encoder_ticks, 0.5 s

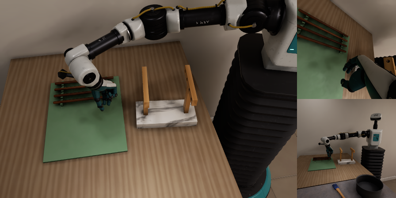R joints -2 82 44 -100 105 -41, 231 -680 115, 31 13 -94, -94 16 -29, 24, tips 15 28 124, 24 66 125, 6 67 125, -10 40 66, -21 39 59. Torso joints 442. Base. Camera 838 -420 924, -63 -9 -77, -15 99 1
2027,2984,2553,915,3237,1585,24,15,28,124,24,66,125,6,67,125,-10,40,66,-21,39,59,442,0,0,2048

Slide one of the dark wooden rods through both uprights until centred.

1887,2979,2685,635,3197,1517,24,15,27,124,24,67,126,6,67,125,-10,40,66,-21,39,60,442,0,0,2048
